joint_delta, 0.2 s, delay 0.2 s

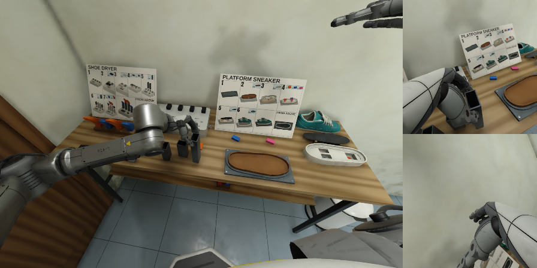R joints 10 83 50 132 -125 96 -58, 474 -456 564, 93 22 -30, 24 -97 4, 104, tips 9 -10 133, 25 112 135, 7 113 135, -11 113 131. L joints 57 35 -66 121 40 -63 79, 549 -86 161, -18 -38 -91, -90 43 0, 40, tips 14 -22 134, 25 -77 135, 7 -78 135, -11 -47 60. Torso joints 712. Base. Camera 132 -20 631, 67 -16 -73, -23 -97 0

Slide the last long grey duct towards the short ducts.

R500500500500500500500500 L483492501520444446574485t499486497i499507499m500506498r500500500 B500500500
